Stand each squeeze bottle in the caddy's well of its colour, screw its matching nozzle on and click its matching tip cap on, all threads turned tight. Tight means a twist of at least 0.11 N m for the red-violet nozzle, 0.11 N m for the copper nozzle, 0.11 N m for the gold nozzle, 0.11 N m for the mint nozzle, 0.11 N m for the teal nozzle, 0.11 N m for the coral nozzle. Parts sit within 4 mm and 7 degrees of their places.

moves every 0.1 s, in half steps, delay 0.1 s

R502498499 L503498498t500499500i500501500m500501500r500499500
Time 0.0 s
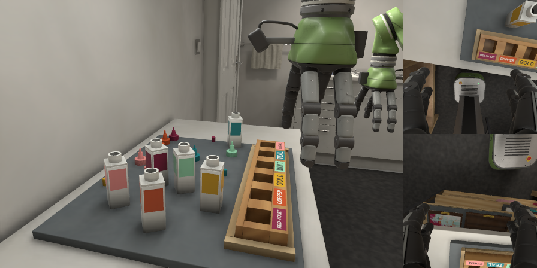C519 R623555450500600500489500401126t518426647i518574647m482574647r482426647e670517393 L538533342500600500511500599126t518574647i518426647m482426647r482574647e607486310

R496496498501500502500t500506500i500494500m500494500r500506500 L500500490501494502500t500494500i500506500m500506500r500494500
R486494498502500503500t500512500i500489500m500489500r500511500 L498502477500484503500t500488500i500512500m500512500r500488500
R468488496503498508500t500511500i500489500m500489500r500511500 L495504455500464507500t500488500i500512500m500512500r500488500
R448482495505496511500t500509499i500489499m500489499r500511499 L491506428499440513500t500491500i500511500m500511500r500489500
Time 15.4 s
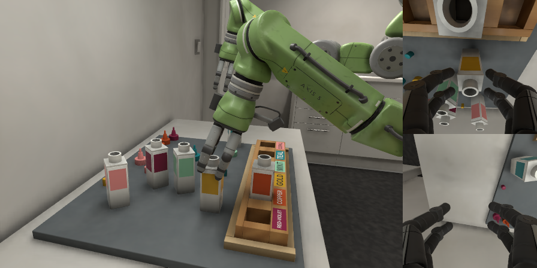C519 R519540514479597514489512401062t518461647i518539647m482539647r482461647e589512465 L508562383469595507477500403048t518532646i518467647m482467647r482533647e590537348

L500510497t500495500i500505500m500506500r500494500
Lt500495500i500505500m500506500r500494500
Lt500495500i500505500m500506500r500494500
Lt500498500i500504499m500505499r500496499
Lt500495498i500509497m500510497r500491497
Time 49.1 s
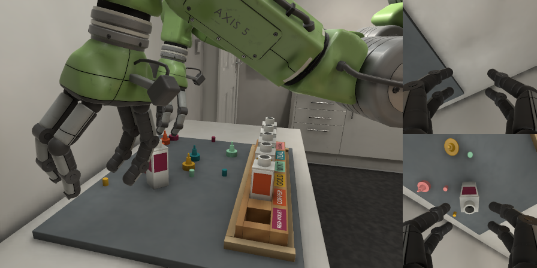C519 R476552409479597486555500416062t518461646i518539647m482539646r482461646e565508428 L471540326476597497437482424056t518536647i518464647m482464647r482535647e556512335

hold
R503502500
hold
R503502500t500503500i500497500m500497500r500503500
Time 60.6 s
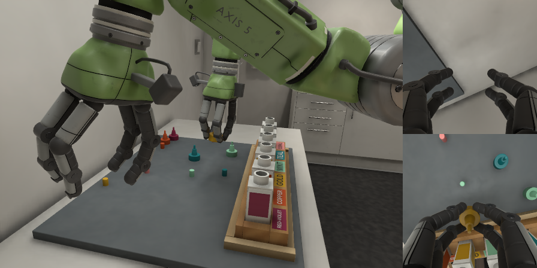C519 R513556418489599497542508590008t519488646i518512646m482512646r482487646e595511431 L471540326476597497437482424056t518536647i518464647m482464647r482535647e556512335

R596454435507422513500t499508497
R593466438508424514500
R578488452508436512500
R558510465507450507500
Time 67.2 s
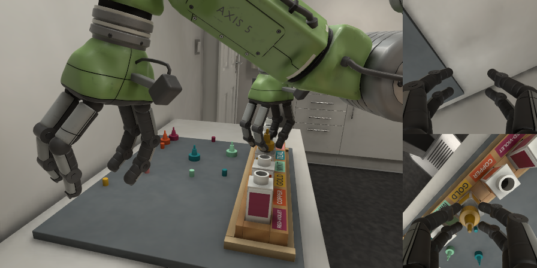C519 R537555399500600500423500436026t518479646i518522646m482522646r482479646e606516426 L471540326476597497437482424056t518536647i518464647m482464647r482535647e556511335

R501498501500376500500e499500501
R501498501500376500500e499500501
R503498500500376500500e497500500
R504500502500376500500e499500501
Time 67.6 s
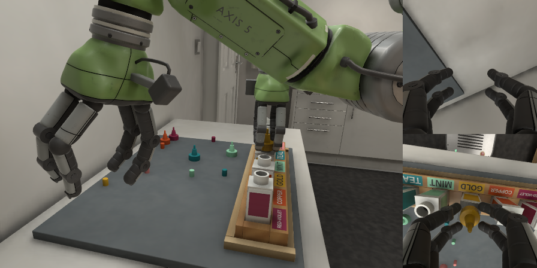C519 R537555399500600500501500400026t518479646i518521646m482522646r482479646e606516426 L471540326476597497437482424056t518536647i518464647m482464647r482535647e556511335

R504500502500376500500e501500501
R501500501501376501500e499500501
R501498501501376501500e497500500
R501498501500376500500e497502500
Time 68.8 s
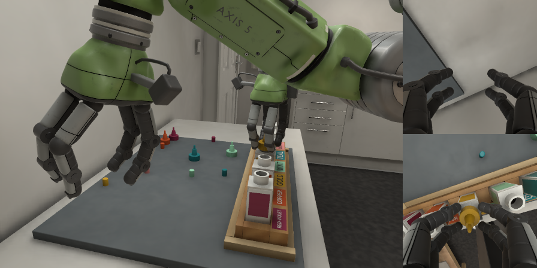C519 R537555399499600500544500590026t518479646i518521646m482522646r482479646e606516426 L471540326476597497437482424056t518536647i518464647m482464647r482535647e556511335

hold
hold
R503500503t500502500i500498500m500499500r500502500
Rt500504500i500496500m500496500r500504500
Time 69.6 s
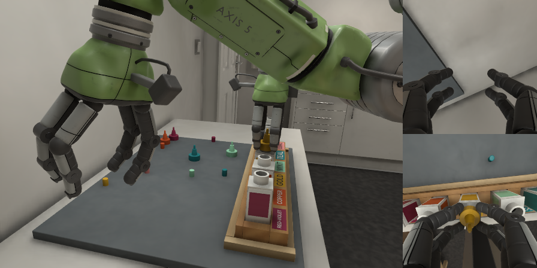C519 R537555399500600500533500595017t518484646i518517646m482518646r482483646e606516426 L471540326476597497437482424056t518536647i518464647m482464647r482535647e556511335

Rt500504500i500496500m500496500r500504500
Rt500499500i500501500m500496500r500504500
Rt500501500i500499500m500499500r500501500
Rt500505498i500494498m500495498r500505498
Rt500508497i500490496m500492497r500508496
hold
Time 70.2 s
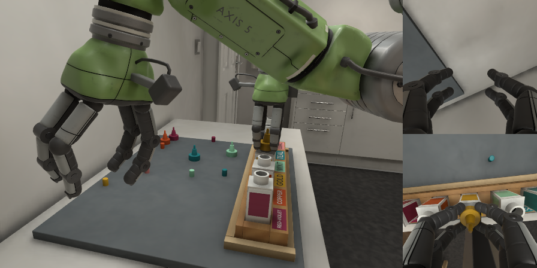C519 R537555399500600500533500595013t518486647i518515646m482515646r482486647e606516426 L471540326476597497437482424056t518536647i518464647m482464647r482535647e556511335

Rt500505498
hold
R501500501500502500500
R501502501500514500500i500493498
R503504500500534500500
R504502502500566500500
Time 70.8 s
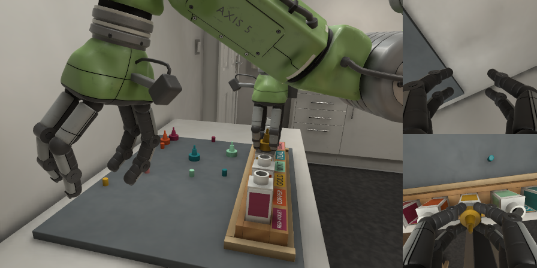C519 R537556399500600500536500593010t518488646i518513646m482514646r482487645e606516426 L471540326476597497437482424056t518536647i518464647m482464647r482535647e556511335

R504502502499594501500
R503502503499608501500t500506497i500491496m500491496r500508497e496514498
R503502503499612499500t500507497i500489496m500490496r500510497
R504502502499612499500t500508497m500490496r500510496e496502498
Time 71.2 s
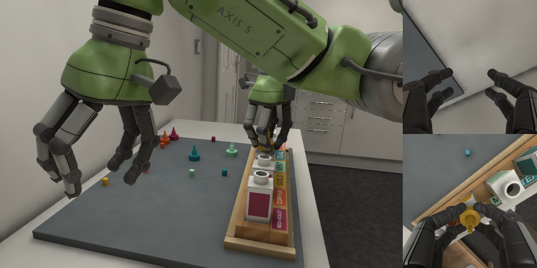C519 R537556399499600500582501557009t518488646i518513646m482514646r482488645e606519426 L471540326476597497437482424056t518536647i518464647m482464647r482535647e556511335

R503500500500610500500e500496500 Le500500500
R503500500500610500500
R504500502499612499500
R501500501499612499500
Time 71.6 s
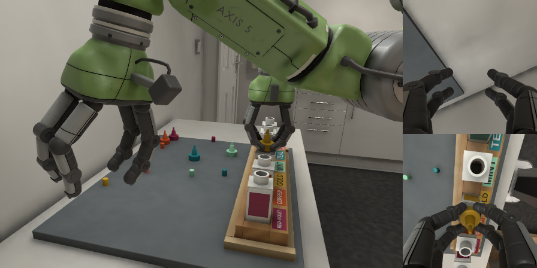C519 R537556399499600500598501480008t519488646i518513645m482513645r482488645e605520426 L471540326476597497437482424056t518536647i518464647m482464647r482535647e556511335

R501500501500612500500
R501500501500610500500
R503500500500610500500
R503500500500612500500
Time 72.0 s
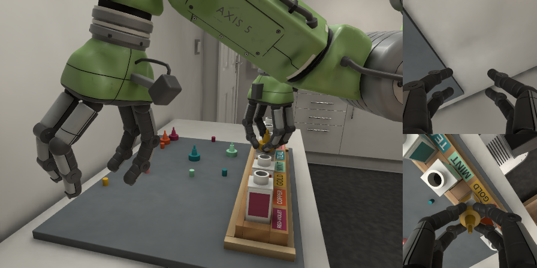C519 R537556399500600500553500415008t519488646i518513646m482513645r482488645e605522425 L471540326476597497437482424056t518536647i518464647m482464647r482535647e556511335

R503500500500612500500
R503500500499612501500
R501500501499606501500
R503500503499582499500
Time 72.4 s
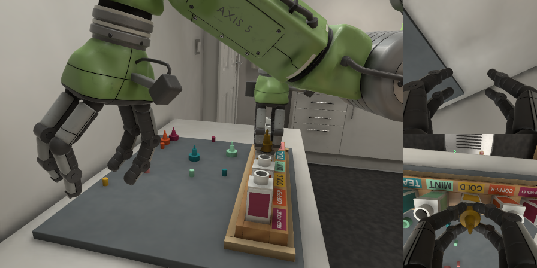C519 R537556399499600500475500403008t519488646i518513646m482513645r482488645e605522425 L471540326476597497437482424056t518536647i518464647m482464647r482535647e556511335

R503498503499558499500
R503498500500544500500t499506498i501491497m501492497r501508497
R503498500500542503500t499504498i501494498m501494498r501506498
R501498501499540501500i501494498r501506498
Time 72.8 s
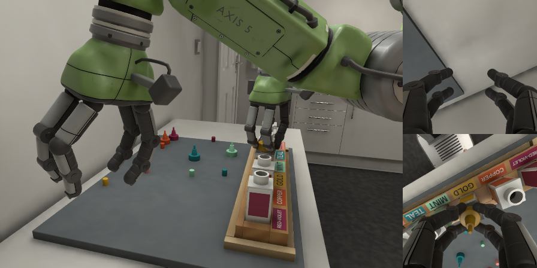C519 R537556399500600500433500426008t519488646i518513646m482513645r482488645e605521425 L471540326476597497437482424056t518536647i518464647m482464647r482535647e556511335

R503500503500540500500t500506497i501493497m501492497
R501500501500542500500t500508497i501492497m501491496r501508497
R503500500500542500500t500509497i501490496m501489496r501509497
R501498501500542500500r501509497
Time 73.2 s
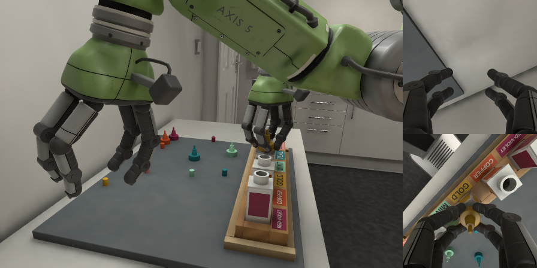C519 R537556399500600500414500448009t518487646i518512645m482514645r482488645e605522425 L471540326476597497437482424056t518536647i518464647m482464647r482535647e556511335

R501498501500542500500i501491497m501489496r501509497
R501498501500542500500i501491497m501489496r501509497
R504498502499542501500i500490496m500489496r500511496
R503498500500496500500
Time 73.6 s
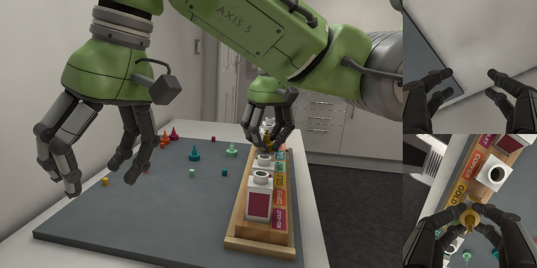C519 R537556399500600500403500474007t519488646i518511645m482513645r482489645e604522425 L471540326476597497437482424056t518536647i518464647m482464647r482535647e556511335

hold
R501500501500504500500
hold
hold
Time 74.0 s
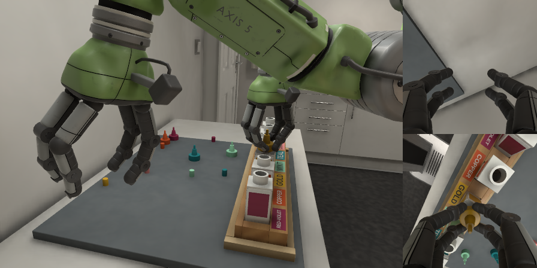C519 R537556399500600500404500470007t519488646i518511645m482513645r482489646e605521425 L471540326476597497437482424056t518536647i518464647m482464647r482535647e556511335

R501498501500504500500t500508497i500489496
R501498501500502500500t500504498i500494497m500494497r500506497
R501498501500500500500t500495500i500504500m500503500r500496500
Rt499488501i500512501m500510501r500488501
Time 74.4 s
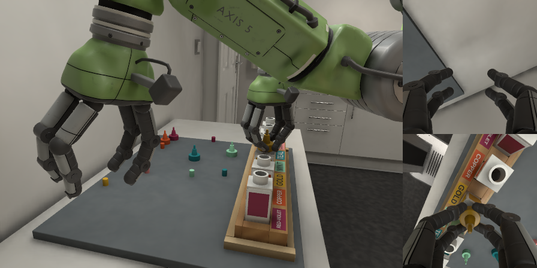C519 R537556399500600500404500471007t519488646i518511645m482513645r482489646e604521425 L471540326476597497437482424056t518536647i518464647m482464647r482535647e556511335

Rt499488500i500513501m500512501r500487501
R504498502t499489500i500514501m500511501r500486501
Rt500496500i500506501m500505501r500494501
Ri500501500r500498500
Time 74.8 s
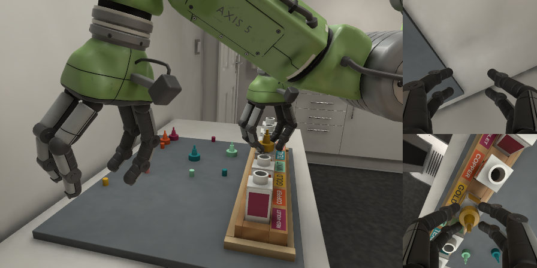C519 R537556399500600500404500471034t518475646i518525646m482524646r482475647e605521425 L471540326476597497437482424056t518536647i518464647m482464647r482535647e556511335

Rt500501500r500501500 L503496503t500501500i500499500m500499500r500502500
R503486500t500501500m500499500 L505490512
R503472503t500501500 L508482526501500501500
R498460513499496501500 L515482554503498500500i500499500
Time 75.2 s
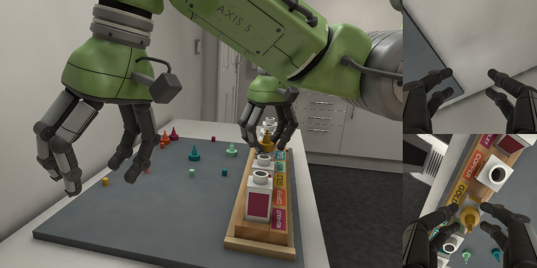C519 R537555399500600501404500471034t518475646i518525646m482525647r482475647e604520425 L471539327476597497437482424056t518536647i518464647m482464647r482536647e556511335

R491456528500494503500 L523486583504498502500
R477456557503490503500 L527496609506498500500
R466462587503486503500 L528504621507498502500
R461466608504480504500 L528512627507498502500
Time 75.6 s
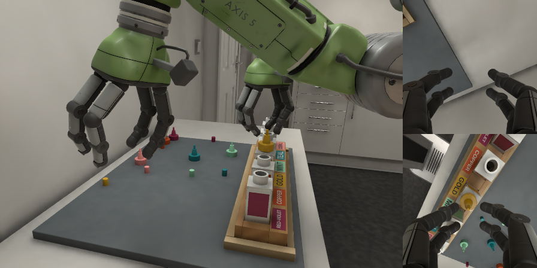C519 R535547405499600501406499467033t518476646i518525646m482525647r482475647e604513427 L475537342475597500439484423057t518537647i518463647m482464647r482537647e559512341

R462470615505476506500 L530516626508498500500
R465474620505474506500 L530520626508498500500
R469478622507472507500e479498533 L530522623510498502500e506512524
R474482622508472506500 L530524623510496502500
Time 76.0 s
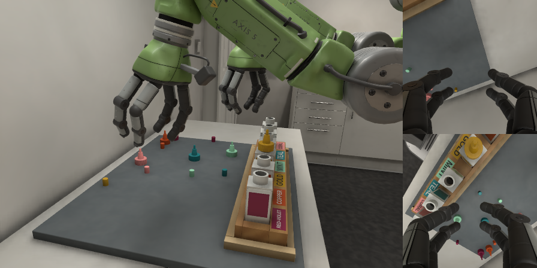C519 R526541429496600503412497452033t518476646i518525646m482525647r482475647e600508433 L480540369474596504440487421057t518537647i518463647m482464647r482537647e563516351

R477482622508472506500e476504536 L530526623510496502500e506508524
R480484625508472506500 L530528623510498502500
R484488627508472506500 L528532621508498500500
R487490627508472506500 L527534620507498502500
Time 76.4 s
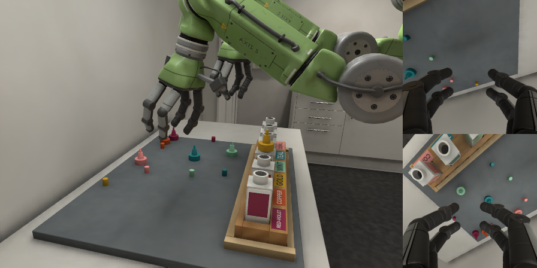C519 R520537458490599506426497433033t518476646i518525646m482525647r482475647e594507443 L487547398473596510442492419057t518537647i518463647m482464647r482537647e567520362

R491492626511472506500 L527536620508498503500
R494492626511472506500 L527538620510498502500
R498496624510474505500e488490549 L527540617510498502500
R504500625510474505500e493488551 L524544614510498502500e500506527
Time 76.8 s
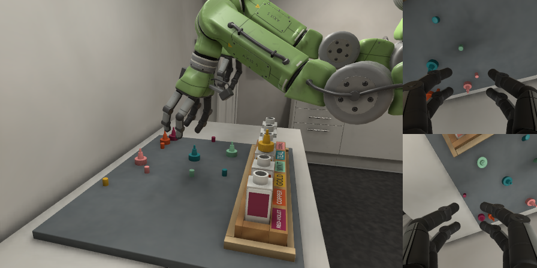C519 R518536482486599509439499421033t518476646i518525646m482524647r482475647e592507451 L491554421472595514444495417057t518537647i518463647m482464647r482537647e567522369

R509504621510474505500 L520548610510498502500
R510508605510478505500 L514548594
R510516584508482503500 L507546572504500502500
R508518553508488503500 L500538541
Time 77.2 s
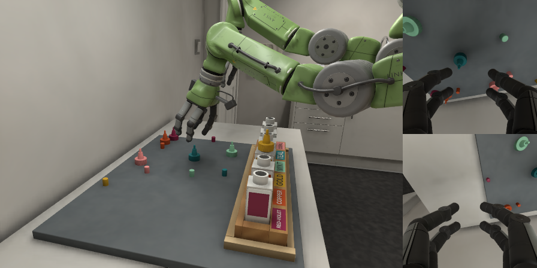C519 R519537507482598512454502411033t518476646i518524646m482524647r482475647e591505462 L495564444471594518445499416057t518537647i518463647m482464647r482537647e567522380

R505516523506492503500 L495528515
R504510504 L496514498
hold
hold
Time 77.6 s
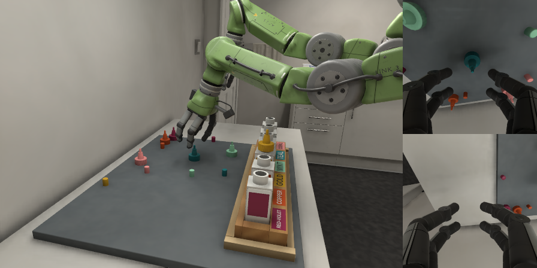C519 R520540516479597514461505408033t518476646i518524646m482524647r482475647e591508465 L495571450471594519445500416057t518537647i518463647m482464647r482537647e567522383

hold
hold
hold
R500496494
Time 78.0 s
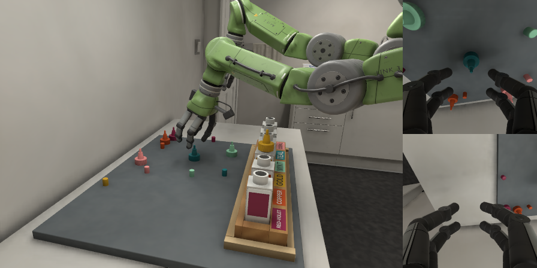C519 R520540516479597514460505408033t518476646i518524646m482524647r482475647e591508464 L495571450471594519445500416057t518537647i518463647m482464647r482537647e567522383

R500496492 L500498494
hold
hold
hold
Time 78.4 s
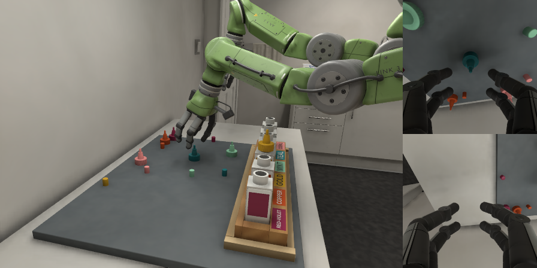C519 R520540515479597514460505408033t518476646i518524646m482524647r482475647e591508464 L495571450471594519445500416057t518537647i518463647m482464647r482537647e567522382

L500518500t500498500i500502500m500502500r500498500
L497536500t500492500i500508500m500508500r500492500
L497546500t500488500i500512500m500512500r500488500
L496544498t500488500i500512500m500512500r500488500
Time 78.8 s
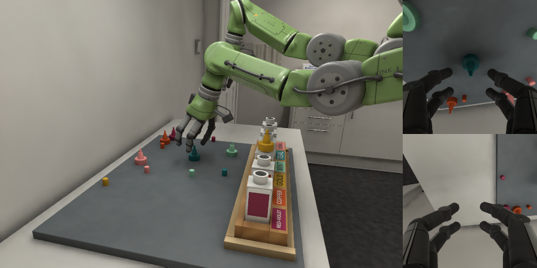C519 R520540515479597514460505408033t518476646i518524646m482524647r482475647e591508464 L494575450471594519445500416053t518534647i518465647m482465647r482535647e566522383

L500532497t500498500i500502500m500502500r500498500
L500514497t500495499i500507498m500507498r500493498
Lt500498500i500502500m500502500r500497500
Lt500495500i500504500m500504500r500495500
